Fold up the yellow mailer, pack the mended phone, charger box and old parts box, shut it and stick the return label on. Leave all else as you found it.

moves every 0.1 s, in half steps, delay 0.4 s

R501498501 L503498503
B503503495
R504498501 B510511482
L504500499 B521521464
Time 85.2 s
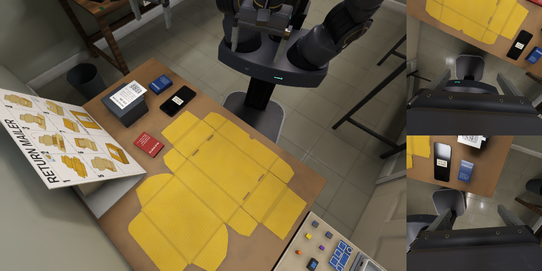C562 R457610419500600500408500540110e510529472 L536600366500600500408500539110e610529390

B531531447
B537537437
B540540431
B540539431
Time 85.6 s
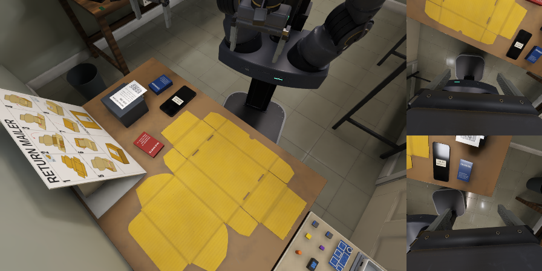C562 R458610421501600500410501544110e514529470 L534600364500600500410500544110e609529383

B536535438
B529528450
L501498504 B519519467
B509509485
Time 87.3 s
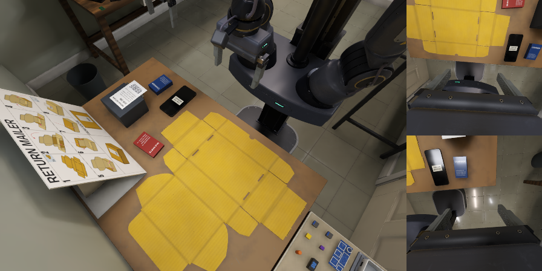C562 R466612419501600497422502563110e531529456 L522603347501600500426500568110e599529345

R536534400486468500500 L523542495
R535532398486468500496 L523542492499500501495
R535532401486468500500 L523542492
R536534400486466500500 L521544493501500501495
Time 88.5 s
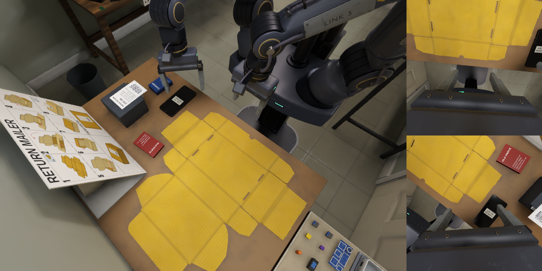C562 R487635355513596474401511492106e501537433 L534631342500600500425500566069e600530342

R532534401487468498500 L521542493
R532534401486468500500 L521542493500500500495
R535534401486466500500 L523544495
R535532401486466500497 L520544495500500500495
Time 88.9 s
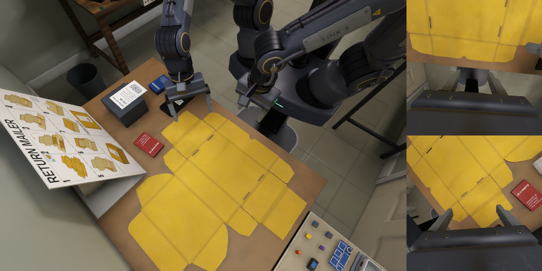C562 R493641337519594470405510472103e492545417 L538639341500600500424500566059e598531340

R535532401486468500500 L520542495499498501500
R533534403486470500500 L521540493499498501495
R535534401486468500500 L521542493
R529532410487470501500 L520542495
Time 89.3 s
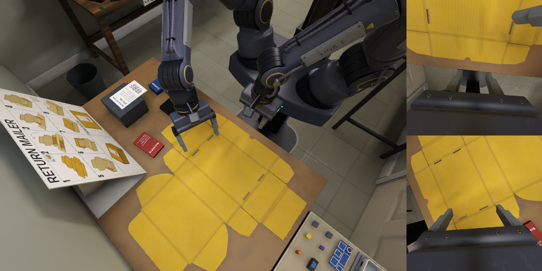C562 R500648316527591467414507449103e486558401 L542649340500600500424500565049e595532339

R519530442492480500500 L513536499
R507524479 L506526500
R500516500 L501516501
R499510504 L501512501
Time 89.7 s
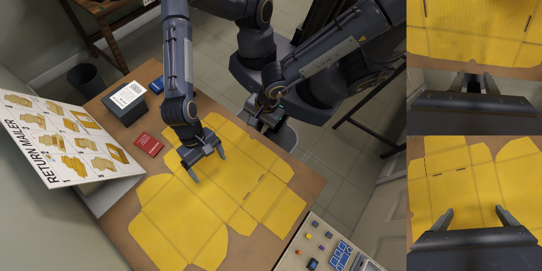C562 R506656295535587466428502430100e485574385 L546658338500600500424500565044e590535338

R500510503 L501508501
R501510501 L500504500
R501510501 L500506500
R501512501
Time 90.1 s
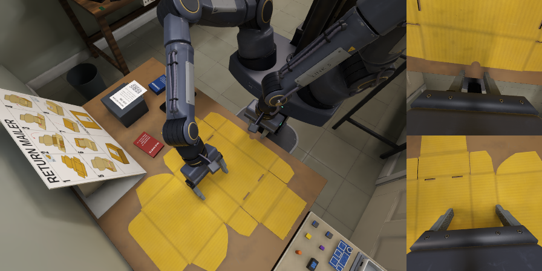C562 R508660290538586466433500426100e485578382 L547663338500600500424500565044e586536337

hold
hold
R501514501 L500500500
L500496500
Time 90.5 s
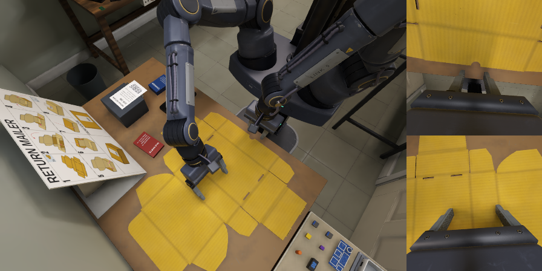C562 R508661290538586466433500426100e485579382 L547663338500600500424500565044e586536337

L494496497
L489496491
L487498487
L487500484
L490500487
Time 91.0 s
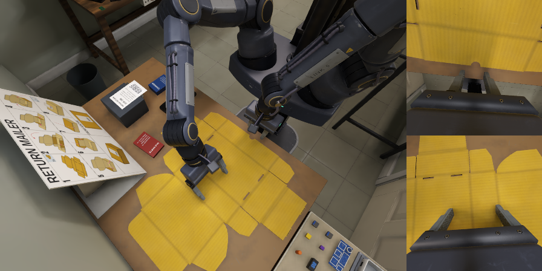C562 R508661290538586466433500426100e485579382 L546663337500600500424500565044e586537337

L490498490501500501500
L493498493504498507500
L494496494507500513500
L497494494506508511500
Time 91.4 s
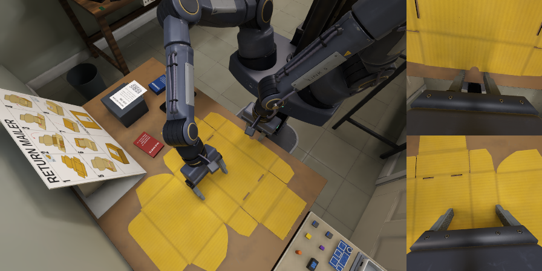C562 R508661290538586466433500426100e485579382 L544663335500600500424500565044e585538335

L497496494501514504500
L497496494489510491500
L496496496478504483500
R504514507501500501500 L494496497480492486500
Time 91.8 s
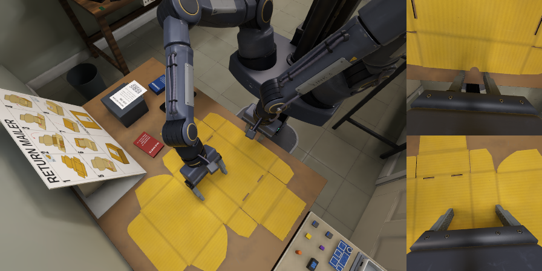C562 R507661290538586466433500426100e485579381 L544663335496600505426493567044e588538331

L493498499492486497500
L494496497490490513500
L494494494481500527500
L493492493477506534500
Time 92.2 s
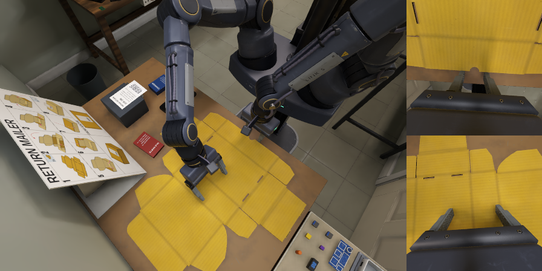C562 R507661290538586465432500426100e485579381 L544663334505600496427507568044e583538337

L493490493479506532500
R506514506 L492484491480504528500
L489476491483500522500
L486470489489500514500
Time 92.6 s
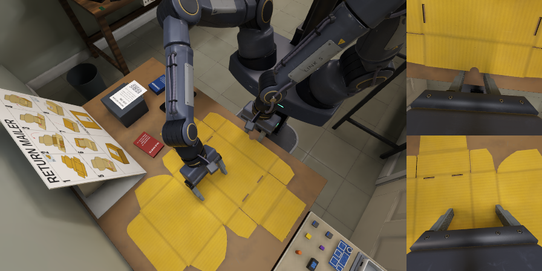C562 R507661290538586465432500426100e485579382 L544662334492599486426503567044e584535346

L483466486
L479466479
L473468473
L466472466
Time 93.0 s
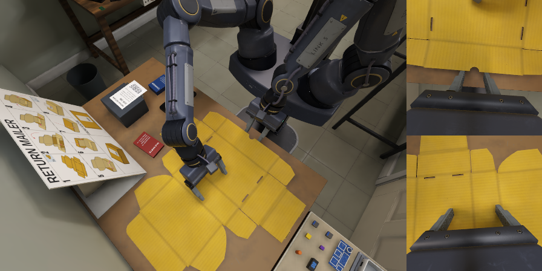C562 R507661290538586465432500427099e485579381 L543659333478595476426500568044e585532360

L461478460
L459484456
L459492456
L459502456
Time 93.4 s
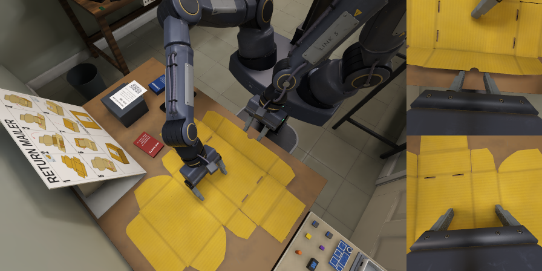C562 R507661290537586465432500427100e485579381 L538652328478594476427500568044e591530353

L461512457
L469516466
L480516477
L487514487
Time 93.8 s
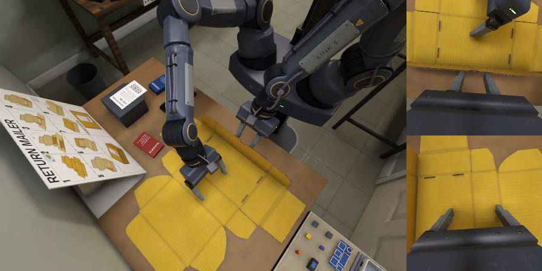C562 R507661290537586465432500427100e485579382 L530651320477594476427500568044e589532347

L490512490
L494510494499500501500
L496508496
hold
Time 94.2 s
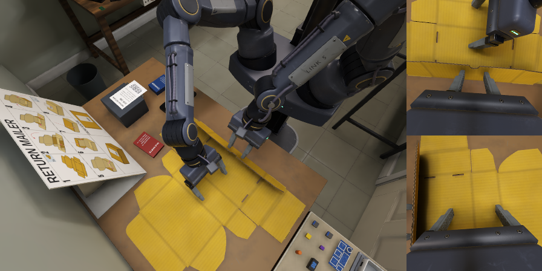C562 R507661290537586465432500427100e485579382 L526654315477594475427500568044e583536343

L499502499
L508490509
L521476521
L531472534
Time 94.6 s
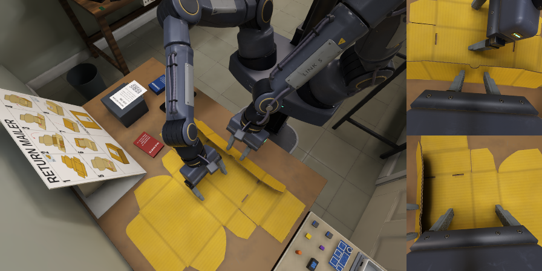C562 R507661290537586465432500427100e485579381 L525655314477594475426500568044e582536343

L535478538
L536490540
L544500536500500500479
L564506513
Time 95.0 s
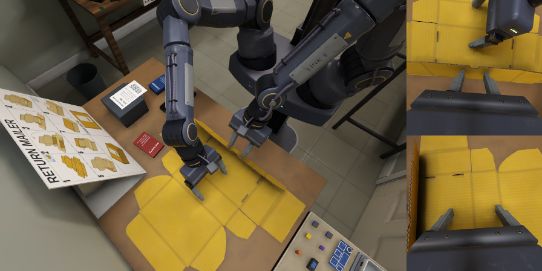C562 R507661290537586465432500427100e485579382 L528651318477594475427500568044e587533346

L585506484500500500460
L596508467504500499460
L595512463510500499460
L575514462517500497467
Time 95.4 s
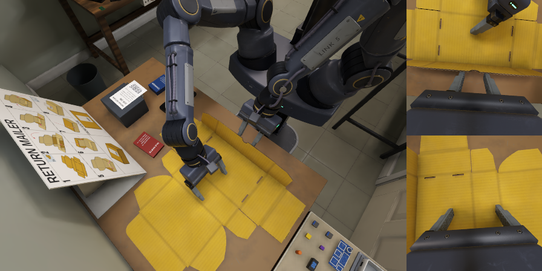C562 R507661290537586465432500427100e485579382 L538651324477594475427500568044e592530351

L557512464521502496500
L543512464527502496500e557522421
L538514465531504495500e543526430
L536514462534504495500
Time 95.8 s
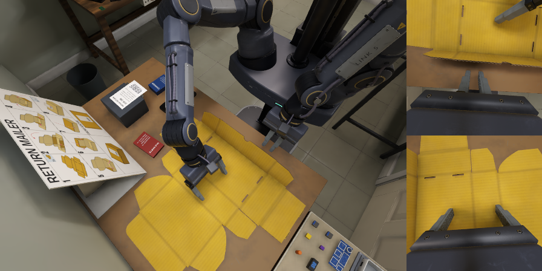C562 R507661290537586465432500427100e485579382 L556653317477596481427496568004e605529341

L536516459537504495500
L531514466531504497500
L519508482
L507502496506500500500
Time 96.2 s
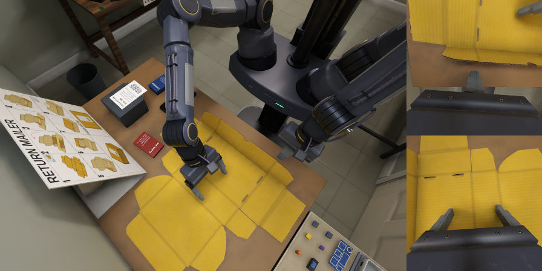C562 R507661290537586465432500427100e485579382 L564656309480598502428484567000e616534326

hold
hold
L490500482
L479500462
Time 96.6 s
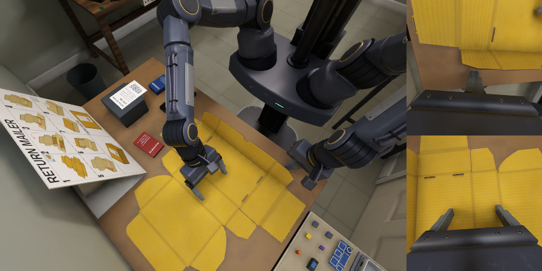C562 R507661290537586466432500427100e485579382 L568658304482597517429475566000e618538319

L471500450499502499500
L468496450
L461488454
L451482464
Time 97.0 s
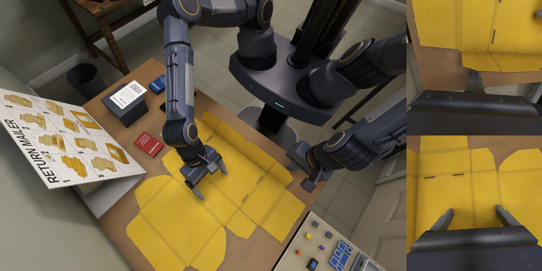C562 R507661290537586466432500427100e485579382 L565658300482597517428475565000e617539317

L438478483
L431480501
L435486519
L445492532
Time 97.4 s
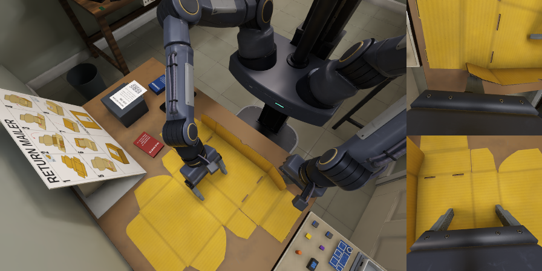C562 R507661290537586466432500427100e485579382 L557656291483597516429476566000e612543313

L460500542
L470504549
L484508549
L494510545
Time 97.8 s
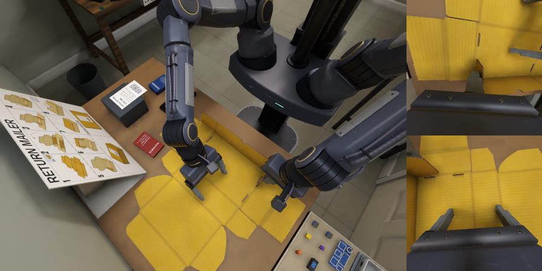C562 R507661290537586466432500427100e485579382 L545653293483597516429476566000e604543314

L501510535
L505508528
L507506521
L508506517
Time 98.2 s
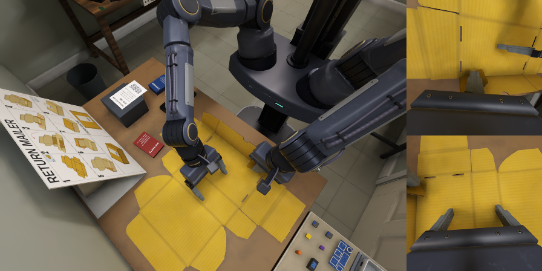C562 R507661290537586466432500427100e485579382 L540655303483597516429476566000e601542316

hold
hold
hold
hold
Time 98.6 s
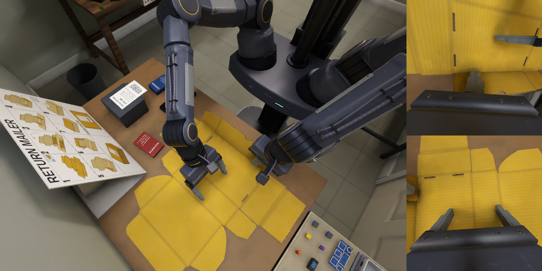C562 R507661290537586466432500427100e485579382 L541657307482597516429476566000e601542317

hold
L496490479
L493482453
L503482441
L516488442
L529492452
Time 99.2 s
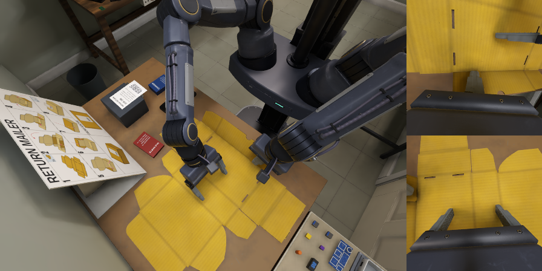C562 R507661290537586466432500427100e485579382 L541657307482597516429476566000e601542317

L531498458
L516504442496498496500
L494512419492496489500
L480514408489496486500
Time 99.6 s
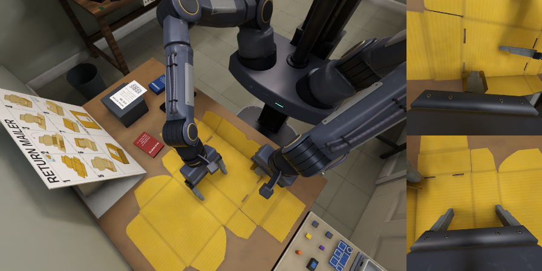C562 R507661290537586466432500427100e485579382 L543654296482597516429476566000e604543314

L478516406487496487500
L480514408487496487500
L480514405487494487500
L480514408487496487500
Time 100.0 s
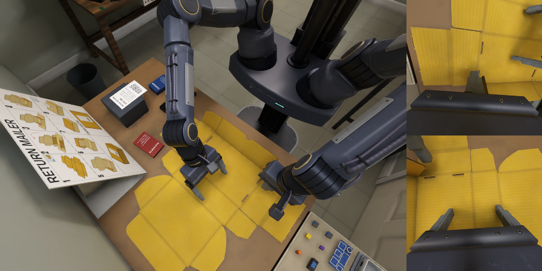C562 R507661290537586466432500427100e485579382 L544655282487598513427482566000e599548310

L481516415489496489500
L485518448493498493500
L492520483
L496516504497500500500
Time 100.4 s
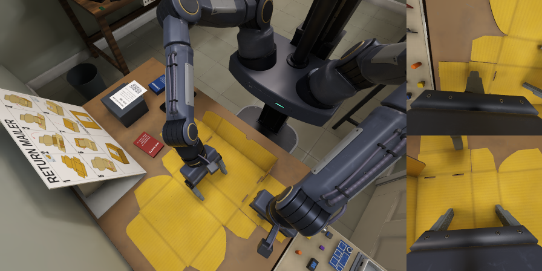C562 R507661290537586466432500427100e485579382 L540658262496600505423494564000e589558304

L496510507
L490504510
L490500513
L490498513
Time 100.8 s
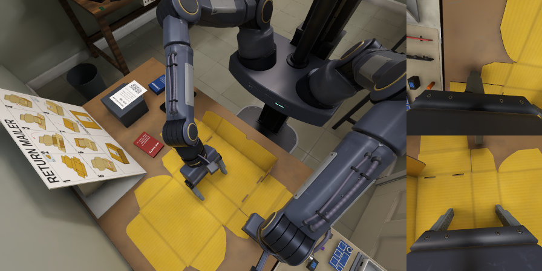C562 R507661290537586466432500427100e485579382 L537662253500600501423500563000e584564302

L490498513503500500500
L491498511514500492500
L491496511524502485500
L490498510518514487500
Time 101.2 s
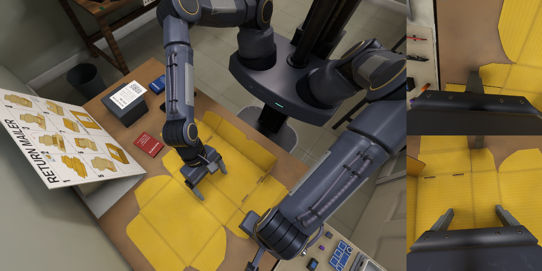C562 R507661290537586466432500427100e485579382 L536663254501600499422501563000e583564303

L489498508509524497500
L490494510504516516500
L491490511505500531500
L490482513510492538500
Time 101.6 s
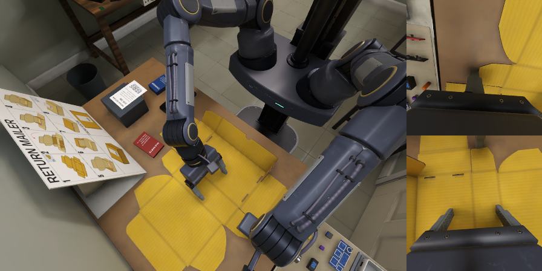C562 R507661290537586466432500427100e485578382 L535663255509599509423501564000e579571301

L489478514514490540500
L484474518520494534500
L480468522521498530500
L470468529515500519500
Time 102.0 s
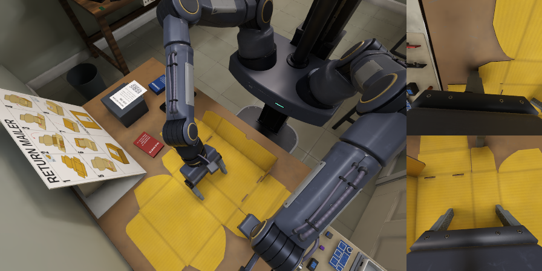C562 R507661290537586466432500427100e485578382 L535662255498599510428491569000e586567299

L463470536
L456476543
L463478536
L463482536
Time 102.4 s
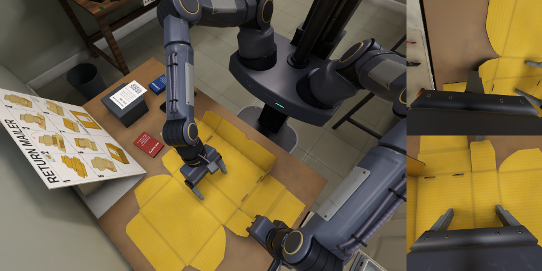C562 R507661290537586466432500427100e485578382 L533656256477595521430469564000e595566296

L460488539
L460502539
L460514539
L464526535
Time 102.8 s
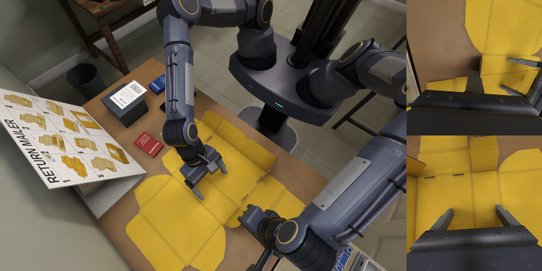C562 R507661290537586466432500427100e485579382 L525651264475594523431466564000e592563299

L471532528
L479534521
L487532515
L494524508
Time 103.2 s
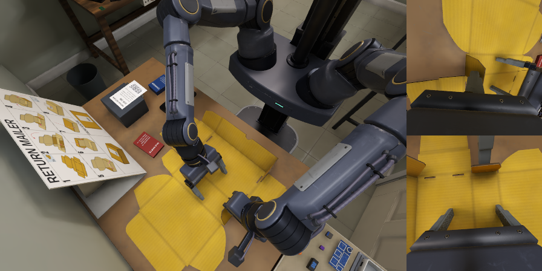C562 R507661290537586466432500427100e485579382 L516653272475594523431466564000e587563301

L499516504
L500510503
L500508503
hold
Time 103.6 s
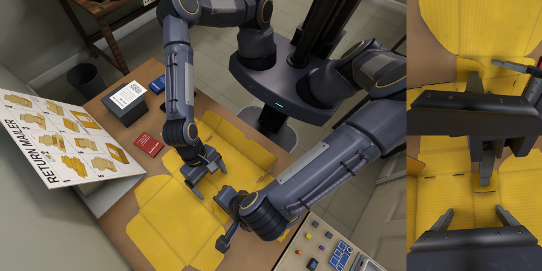C562 R507661290537586466432500427100e485578382 L513659275475594523431466564000e584566301

hold
hold
L507486496
L514464489500502500500
L524452479
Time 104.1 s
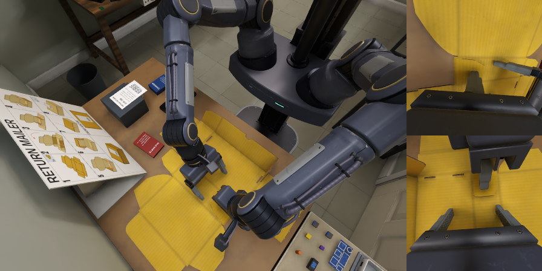C562 R507661290537586466432500427100e485579382 L512661276475594523431466564000e583567301

R506508506501500501489 L533456473
R498480518503506500500 L540466466
R490448535507516499468 L544478468
R478434552510526496500 L554492495486498500500
R471442565513532496464 L562502520470496498510
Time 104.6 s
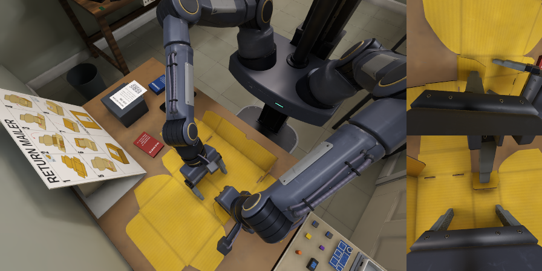C562 R507661290537586466432500427100e485578382 L516654273475594523431466564000e587563301

R470456572514534494500 L556504540462496498507
R470458572514536494479e500450559 L541506544460496500526
R477466571516536493500e505454557 L508506545462496501500
R487472569514534494490 L477506548463494503540
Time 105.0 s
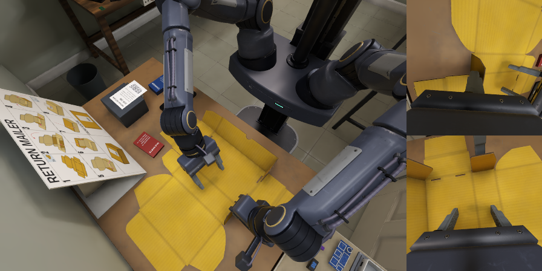C562 R505653297534588466423505436062e485567391 L525651268475595517431470566000e595555304

R497478568514534494500 L459508552463494505540
R504482569514534494490 L451510553465496507540
R506486569514534494500 L453520549476498504540
R508486568514534494493 L457528542489500503537
